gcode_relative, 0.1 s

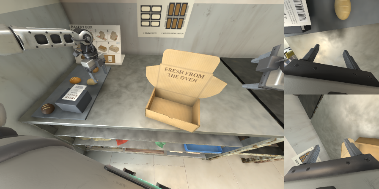R 498 -249 275, 71 -3 -71, -70 3 -71, 80. L 466 404 123, 0 -6 -100, 99 -11 1, 77. Base. Head 19 49. Camera 114 26 479, 62 21 -75, 32 -95 0

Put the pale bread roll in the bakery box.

T2 G91 G1 X2.4 Y16.5 Z-3.1 A-0.2 B-0.2 C4.0 S77.4
